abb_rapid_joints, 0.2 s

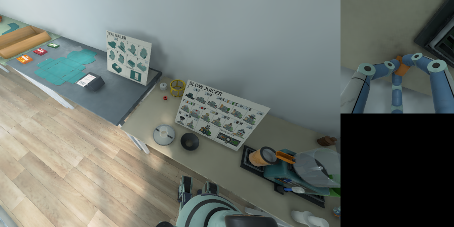R joints 79 47 93 28 38 -89, 99 -550 790, 13 -3 -99, 97 -19 13, 13, tips 0 -4 144, 17 8 145, -19 10 145. Torso joints 228. Base. Camera 42 226 1462, 52 12 -85, 23 -97 0
MoveAbsJ [79.1,47.4,92.5,27.5,38.2,-89.4], vmax, fine, tool0;
g_MoveTo 13.3;
Set_thumb [0.0,-3.8,144.1];
Set_index [16.8,8.5,145.1];
Set_middle [-19.0,10.1,145.2];
Set_torso [228.2];
Set_base [0.0,0.0,0.0];

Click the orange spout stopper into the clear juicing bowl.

MoveAbsJ [79.1,47.3,92.6,27.5,38.3,-89.3], vmax, fine, tool0;
g_MoveTo 27.1;
Set_thumb [0.0,21.2,125.1];
Set_index [-19.6,-10.9,114.6];
Set_middle [18.4,-10.4,115.7];
